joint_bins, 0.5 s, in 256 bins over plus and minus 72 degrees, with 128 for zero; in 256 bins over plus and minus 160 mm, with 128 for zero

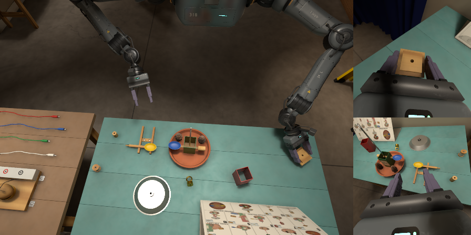R joints 62 89 -93 137 -6 -32 -97, 452 -275 200, 77 29 -57, 35 -94 0, 56. L joints 77 55 -121 87 -18 -54 -39, 602 482 40, 66 48 -58, 59 -81 0, 67. Torso joints 439. Base. Camera 953 -59 995, -47 -7 -88, -9 100 -3

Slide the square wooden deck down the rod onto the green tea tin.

128 128 128 128 128 128 128 153 143 132 128 145 111 146 112 166 128 128 128 128
